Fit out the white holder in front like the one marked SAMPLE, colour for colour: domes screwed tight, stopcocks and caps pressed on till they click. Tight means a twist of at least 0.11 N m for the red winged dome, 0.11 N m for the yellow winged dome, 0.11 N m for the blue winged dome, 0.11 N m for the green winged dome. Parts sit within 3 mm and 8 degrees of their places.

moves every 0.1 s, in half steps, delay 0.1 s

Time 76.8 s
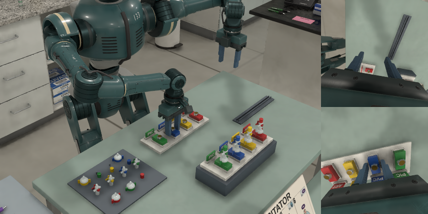C534 R515735555500600501432501427036e448668523 L570697617500600499574499432060e574654692

R483456465500486500500
R466472435500472500500
R451488406500460500500
R443498389500454502500
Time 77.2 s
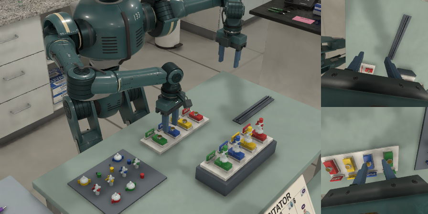C534 R509728545500600501444501417042e438664518 L570697617500600499574499432060e574654692

R441500385500450502500
R439502383500450502500
R437500381500450500500
R437500381500448500500
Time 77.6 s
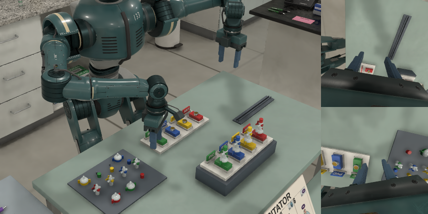C534 R496728521500600501476501403042e421664514 L570697617500600499574499432060e574654692

R438500381500448500500
R440500381500448500500
R441500383500448500500
R441502389498452502500
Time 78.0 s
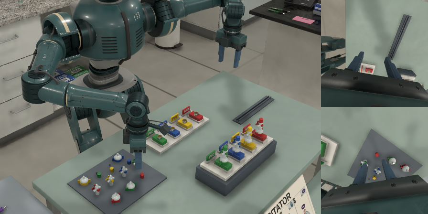C534 R483728495500600501513501401042e410664513 L570697617500600499574499432060e574654692

R446504401498456500500
R463508429500468500500
R478512456500480500500
R492512481
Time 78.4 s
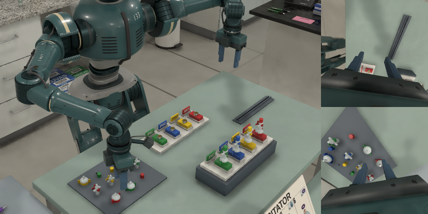C534 R473729477500600501540501408042e409665513 L570697617500600499574499432060e574654692

R497510494498496500500
R500506500
hold
hold
